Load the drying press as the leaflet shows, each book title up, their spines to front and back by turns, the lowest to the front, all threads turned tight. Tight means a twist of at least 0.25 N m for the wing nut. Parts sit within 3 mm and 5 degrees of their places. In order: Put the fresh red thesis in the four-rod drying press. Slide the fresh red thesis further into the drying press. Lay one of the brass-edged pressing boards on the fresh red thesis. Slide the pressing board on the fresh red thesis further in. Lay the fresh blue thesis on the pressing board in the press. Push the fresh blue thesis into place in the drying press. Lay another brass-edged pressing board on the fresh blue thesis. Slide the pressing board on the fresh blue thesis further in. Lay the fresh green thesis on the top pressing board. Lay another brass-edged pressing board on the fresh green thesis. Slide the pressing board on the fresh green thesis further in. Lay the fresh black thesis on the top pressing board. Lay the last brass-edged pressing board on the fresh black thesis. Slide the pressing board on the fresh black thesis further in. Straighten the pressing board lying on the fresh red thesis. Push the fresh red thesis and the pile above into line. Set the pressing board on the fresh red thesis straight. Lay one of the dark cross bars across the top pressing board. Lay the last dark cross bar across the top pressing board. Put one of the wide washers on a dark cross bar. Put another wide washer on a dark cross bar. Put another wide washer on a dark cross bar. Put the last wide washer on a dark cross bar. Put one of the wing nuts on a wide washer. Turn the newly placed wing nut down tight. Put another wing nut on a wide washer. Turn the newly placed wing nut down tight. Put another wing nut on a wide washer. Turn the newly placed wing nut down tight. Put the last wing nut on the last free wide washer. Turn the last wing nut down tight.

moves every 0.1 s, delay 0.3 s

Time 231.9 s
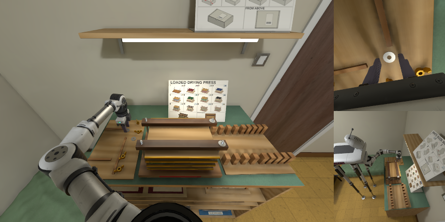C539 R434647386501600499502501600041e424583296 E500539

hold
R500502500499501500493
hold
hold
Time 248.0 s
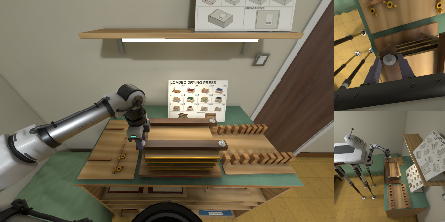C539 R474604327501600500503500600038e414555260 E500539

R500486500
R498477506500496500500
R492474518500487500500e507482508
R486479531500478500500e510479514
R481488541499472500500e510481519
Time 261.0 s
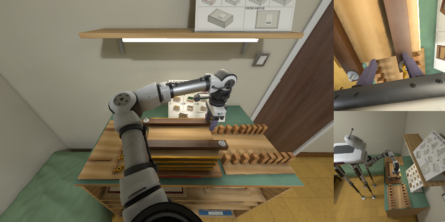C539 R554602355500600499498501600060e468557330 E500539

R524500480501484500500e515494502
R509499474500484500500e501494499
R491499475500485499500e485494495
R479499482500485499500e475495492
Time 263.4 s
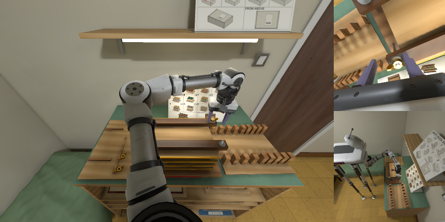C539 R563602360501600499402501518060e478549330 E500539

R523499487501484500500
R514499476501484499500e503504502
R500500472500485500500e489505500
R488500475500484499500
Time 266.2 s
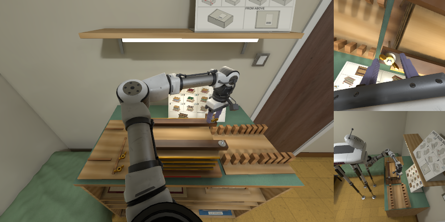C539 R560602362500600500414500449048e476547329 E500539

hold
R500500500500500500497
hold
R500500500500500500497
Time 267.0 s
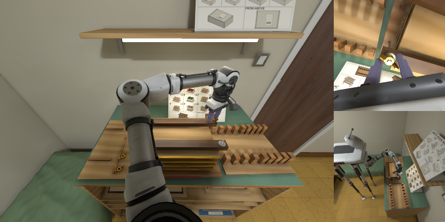C539 R560602362500600499414500449036e476547329 E500539

hold
R500500500500500500497
hold
R500500500500500500497
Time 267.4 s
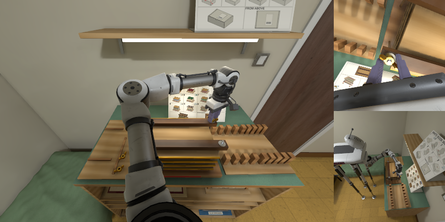C539 R560602362500600499414500449030e476547329 E500539

hold
R500500500500500500497
hold
R500500500500500500497
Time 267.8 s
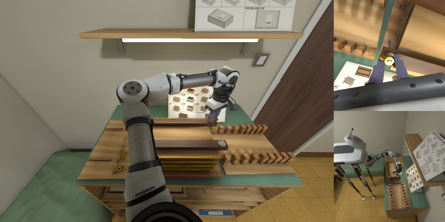C539 R560602362500600499414500449024e476547329 E500539

hold
R500500500500500500497
R500500500500500500497
R500500500500506500497
R500500500500516500500
R500500500500524500500
R500500500500527500497
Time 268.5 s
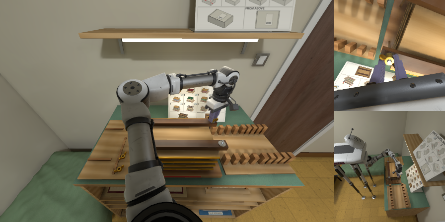C539 R560602362500600500414500449021e476547329 E500539

R500500500500528500500e500506502
R500500500500528500500
R500500500500528500500
R500500500499527500500
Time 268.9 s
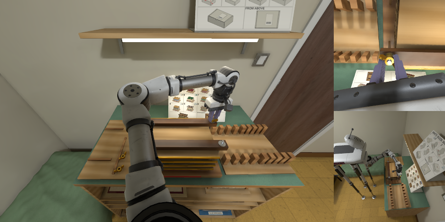C539 R560602362500600499402500479021e475550330 E500539

R500500500499527501500e501504502
R500500500500527500500
R500500500500528500500
R500500500500528500500
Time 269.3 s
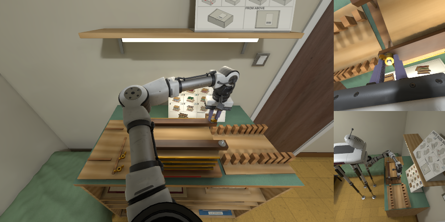C539 R560602362500600499402501518021e475553331 E500539

R500500500500528501500
R500500500500528500500e501503501
R500500500500528500500
R500500500500527500500
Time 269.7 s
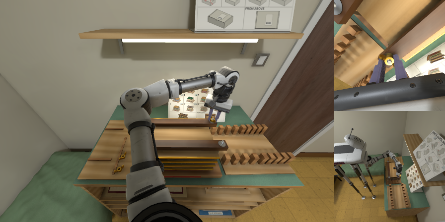C539 R560603362500600499415501553021e476555332 E500539

R500500500500528501500
R500500500500495500497e499498499
R500500499500486500497
R500500499500493500497
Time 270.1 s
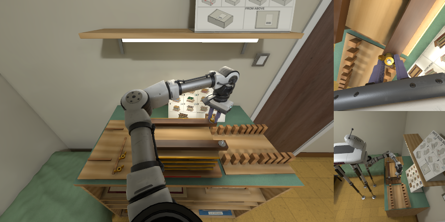C539 R560602362500600499438501579025e476557332 E500539

R500500500500504501497
hold
hold
R500500500500501500521
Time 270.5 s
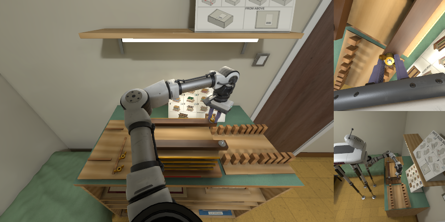C539 R560602362500600499431501572024e476556332 E500539

hold
hold
hold
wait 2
R500497500
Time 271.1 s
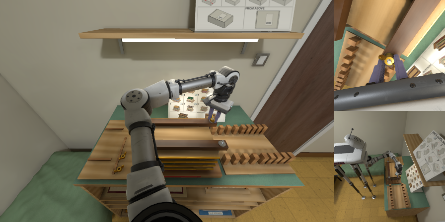C539 R560602362500600499432501573022e476556332 E500539

R500486500
R495475501500501500500
R480470502500503500500
R461474505500505500500e471491487
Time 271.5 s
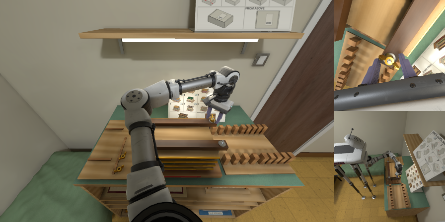C539 R560602362500600499432500573044e476556332 E500539

R444485507500507499500e457499483
R435496508500509499500e450505479
R431502508499510500500e449501473
R431501507500510501500e454494469
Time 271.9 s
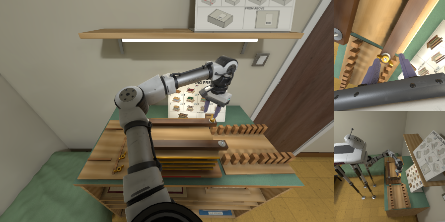C539 R552592363500600499435500576044e471552329 E500539

R431501506500509501500e457498468
R432501506500509500497e461507471
R431501506499508500497e464500467
R431501506500508500500e468494465
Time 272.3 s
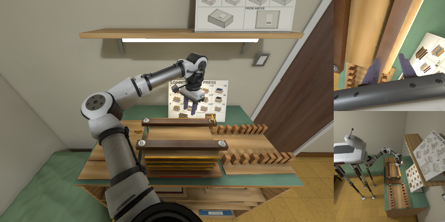C539 R525591366501600499446501584044e451553319 E500539

R431500504500508501500e472496466
R432500504500508500497e475506471
R432501504500508500500e478509474
R432504505500508500500e481505474
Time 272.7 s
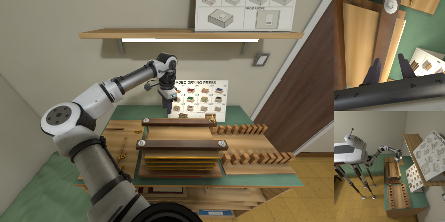C539 R498591368501600499456501590041e436553305 E500539

R434512507500509501500e485505478
R440524511500511501500e489513488
R452540515500512501500e492523497
R465552518500512500500e495529503
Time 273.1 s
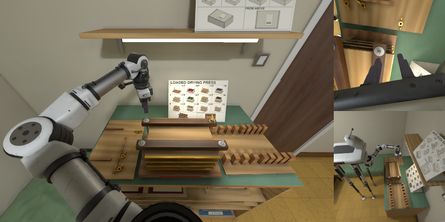C539 R470592370501600499466501594038e426555294 E500539

R478560519500511500500e498532507
R491562517500510500500e501533511
R506559512501507501500e502530510
R517551507e503525509
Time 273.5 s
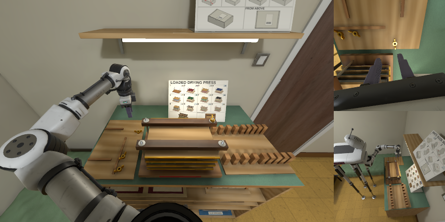C539 R449606376501600499481501598038e423563291 E500539

R520538503e503518507
R516524501500500500500e502512503
R508511500e501506502
Re500502499
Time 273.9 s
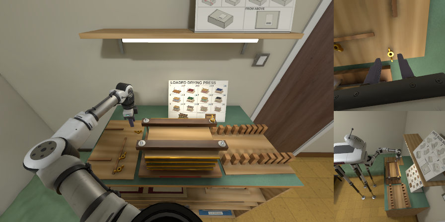C539 R450630381501600499491501600038e423575294 E500539

hold
R501500500
hold
R501507500500501500500
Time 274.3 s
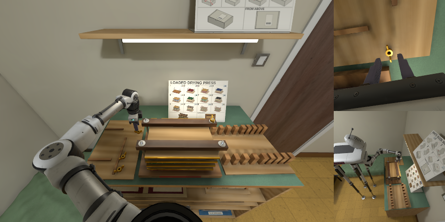C539 R454636381501600499491501600038e424579296 E500539

R500516499500502500500
R500523499500502500500
R500524500
R500521500
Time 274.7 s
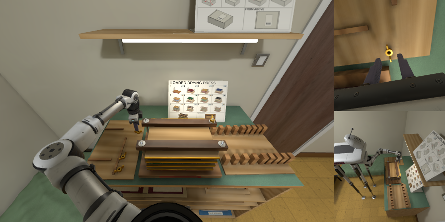C539 R454637381501600499492501600038e424579296 E500539

R500516500e500506499
R500509500e500502500
R500504500e500500500
hold
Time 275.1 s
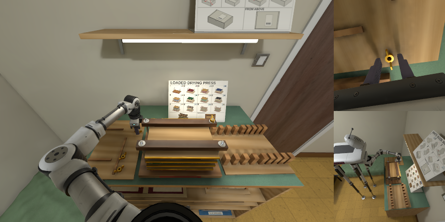C539 R454646381501600499493501600038e424584296 E500539

R500500500500501500462
hold
R500500500500500500500
hold
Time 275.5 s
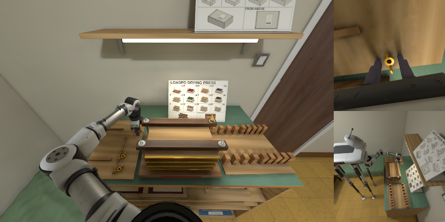C539 R454649381501600499493501600038e424585296 E500539

hold
hold
hold
hold
